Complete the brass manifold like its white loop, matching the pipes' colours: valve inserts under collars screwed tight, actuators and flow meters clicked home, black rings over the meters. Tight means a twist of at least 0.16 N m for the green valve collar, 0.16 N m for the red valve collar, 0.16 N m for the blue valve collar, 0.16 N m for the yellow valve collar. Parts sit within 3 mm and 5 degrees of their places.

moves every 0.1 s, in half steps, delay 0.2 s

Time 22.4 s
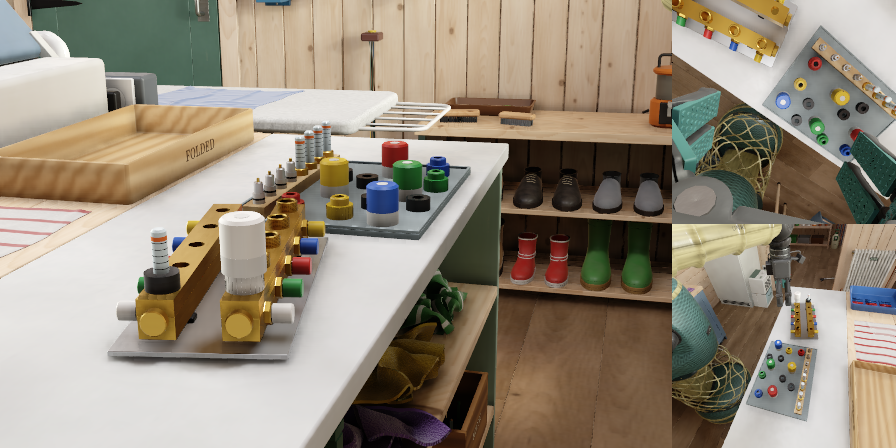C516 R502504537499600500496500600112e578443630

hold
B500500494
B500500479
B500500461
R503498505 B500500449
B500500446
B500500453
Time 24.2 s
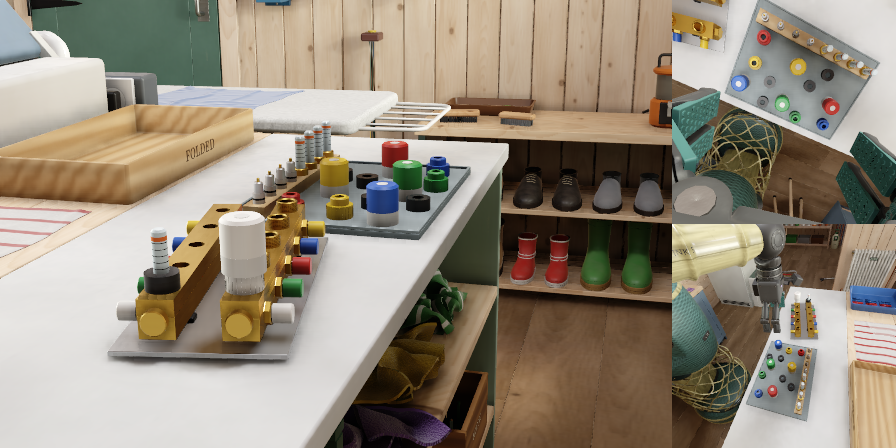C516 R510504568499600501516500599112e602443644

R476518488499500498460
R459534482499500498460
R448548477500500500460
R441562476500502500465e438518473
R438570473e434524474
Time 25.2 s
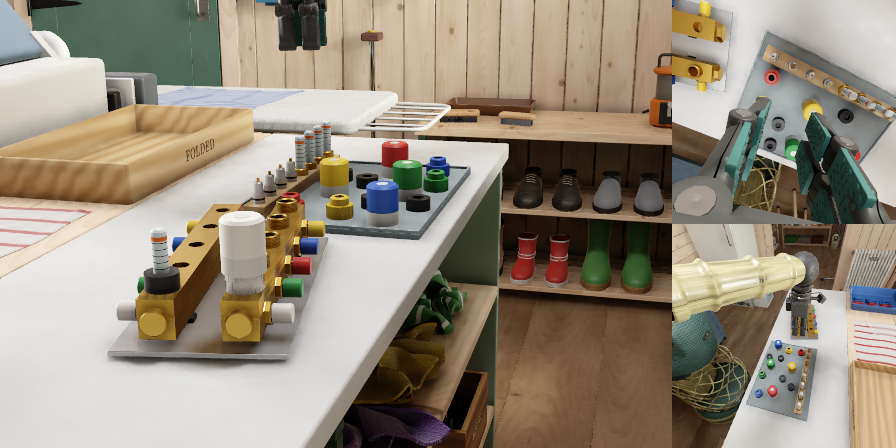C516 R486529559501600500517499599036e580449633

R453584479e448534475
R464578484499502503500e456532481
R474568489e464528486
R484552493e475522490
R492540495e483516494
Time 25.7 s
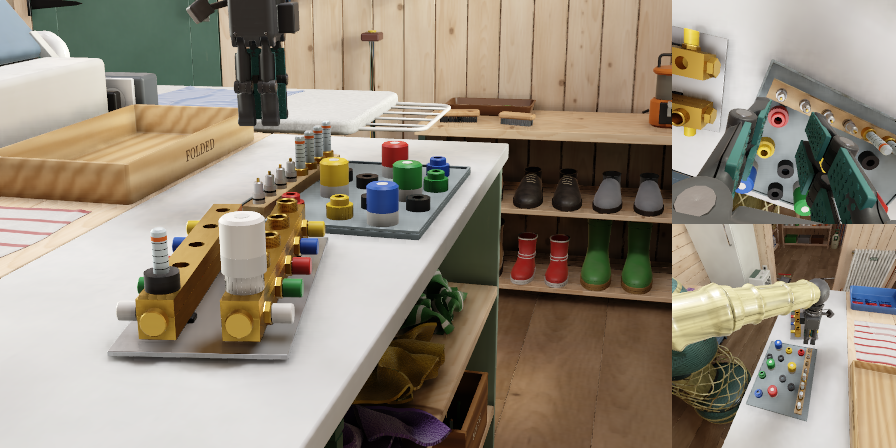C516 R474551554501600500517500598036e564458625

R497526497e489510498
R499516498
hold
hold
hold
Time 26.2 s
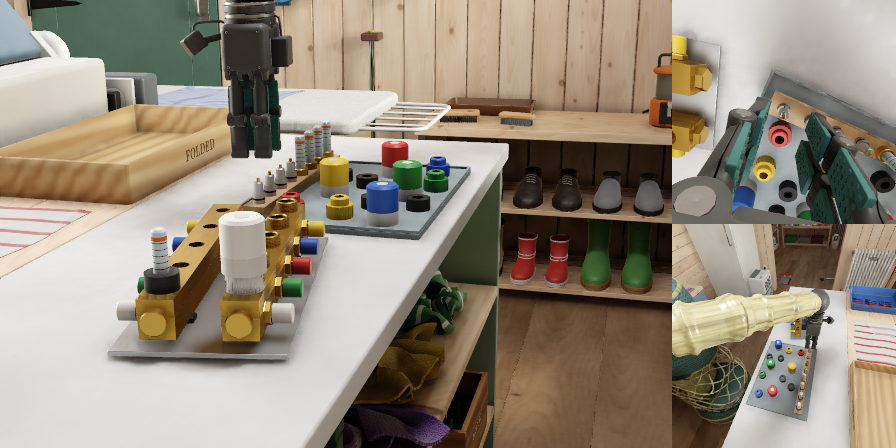C516 R472559553500600500517500598036e560462624

hold
R500514500500500500488
R502532499
R501546497
R499548498e484520498
R500538500e486518501
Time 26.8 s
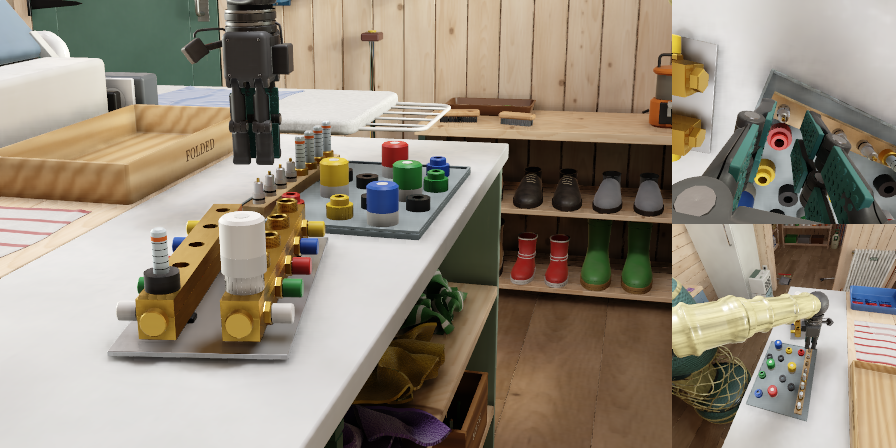C516 R472563553500600500517500598024e559463624

R503524501e492512501
R502510499e496504500
Re497502499
hold
R500500500500500500476
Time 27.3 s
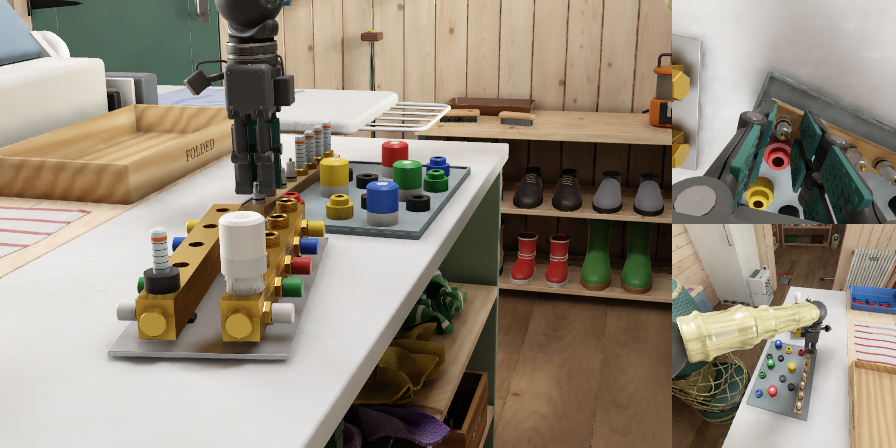C516 R472571553500600500517500598024e556467624

R500500500
R500500500
hold
hold
hold
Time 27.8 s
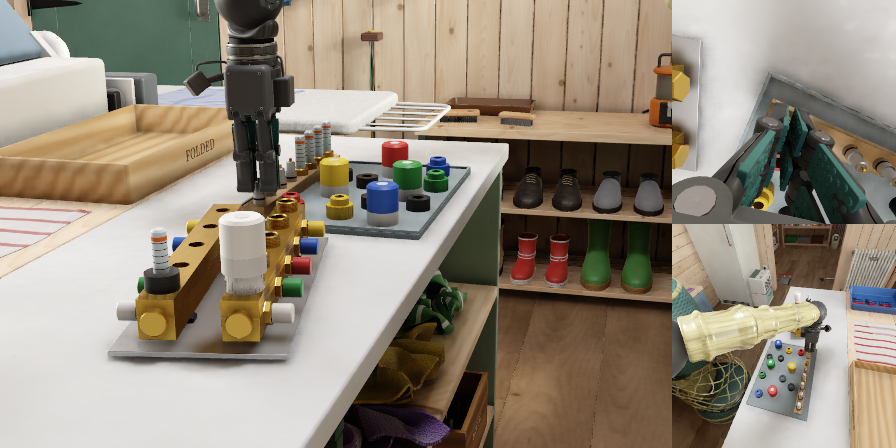C516 R472572553500600500517500598004e556467624

R500484500
R501466497
R501448487e512482493
R502440471e509480484
R504444443e499478464
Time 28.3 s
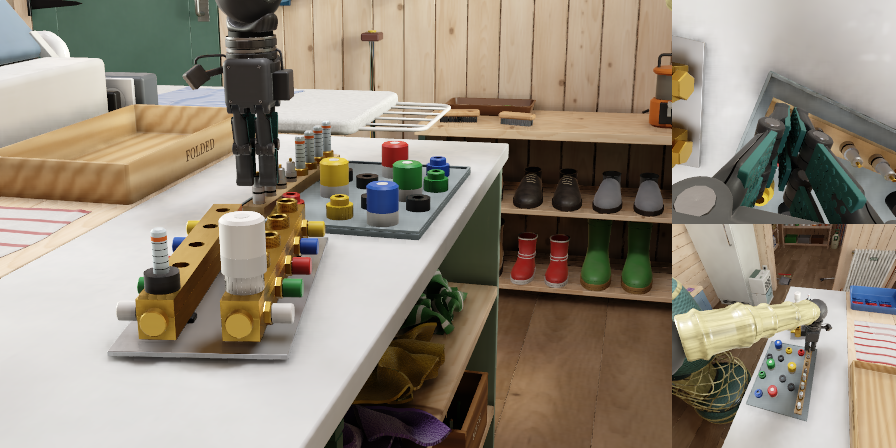C516 R472568553500600500517500598003e557465624

R504450417e492476445
R507460401502498499500e485482435
R508468398e482486432
R507478396498498501500e482490432
R509482396498498501500e481494430
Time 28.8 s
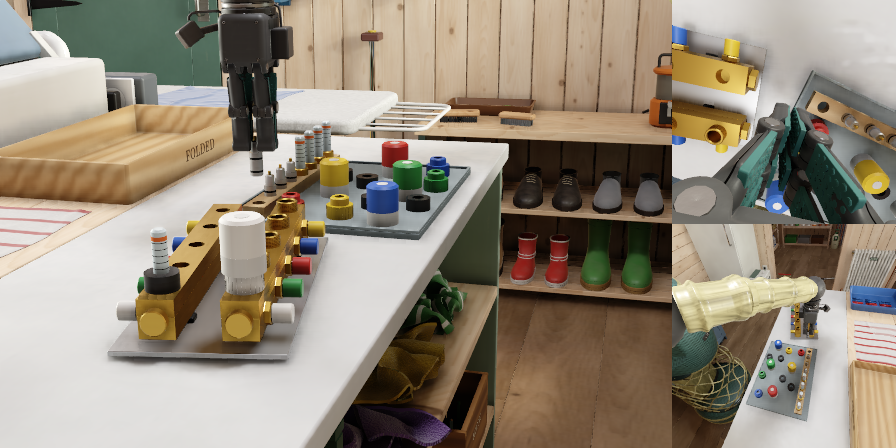C516 R473554536500600501517499599003e557459613

R508486394500498500500e481498428
R508488394500498500500
R506492395498496501500
R506494395e483508423
R509498396e481512424
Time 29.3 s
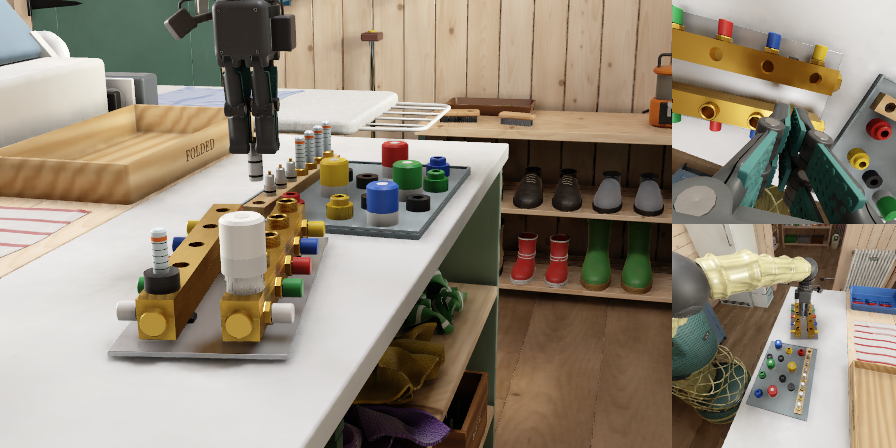C516 R475550507500600501515499599003e552458592

R508502398500498500500e485512422
R507504407e487514428
R507508418498498501500
R506512438498498501500
R503514458500496500500
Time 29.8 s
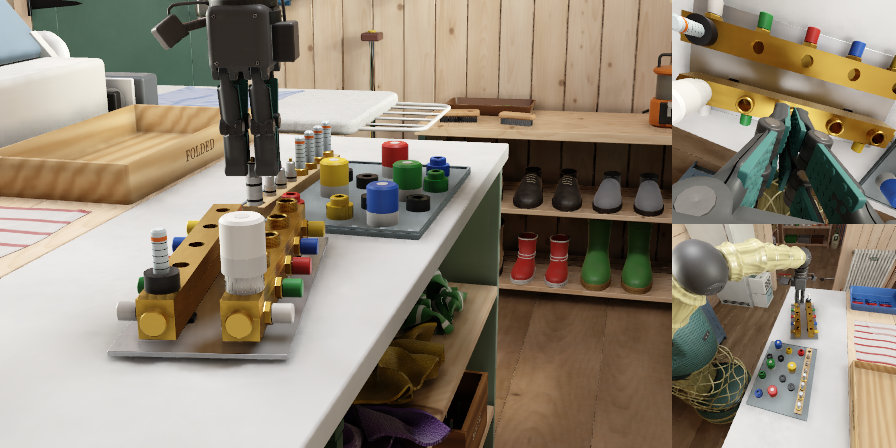C516 R477549480500600501513499599003e547460571

R501512476
R502510489
R501504497498500501500
hold
hold
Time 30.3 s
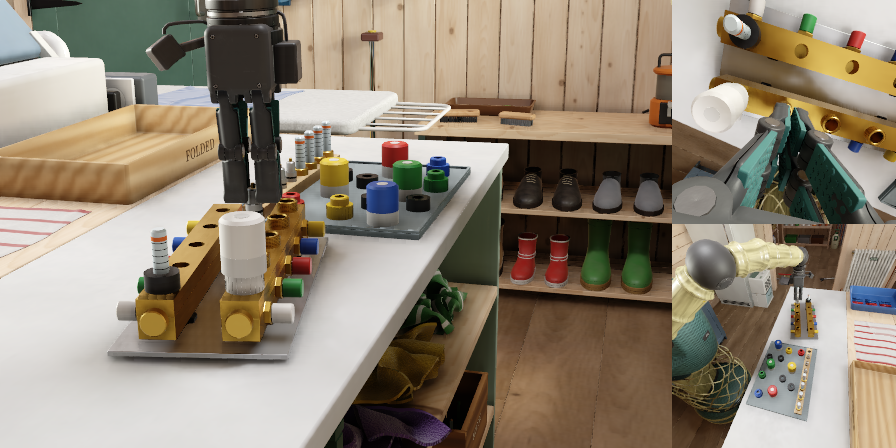C516 R478553469500600501511499599003e546463562

R500514500
R500526500
R500528500e490514502
R500522500
R501522502
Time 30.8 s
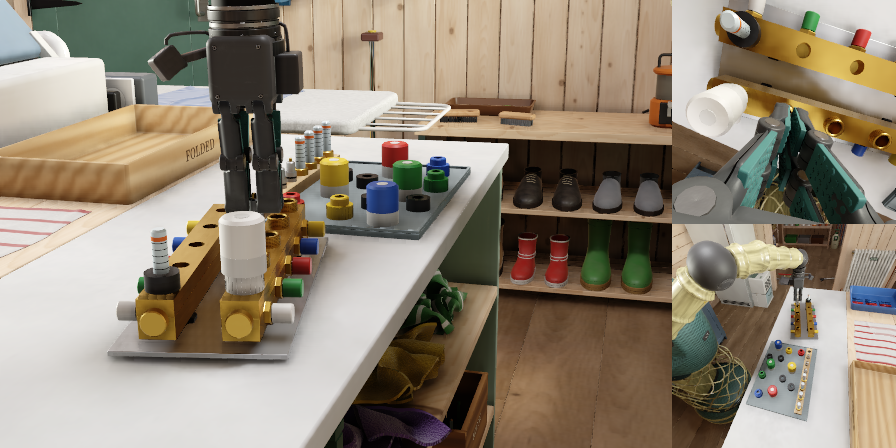C516 R478556469500600500511500599003e545464562

R500522500
R500526500
R500530500
R500532500
R500532500
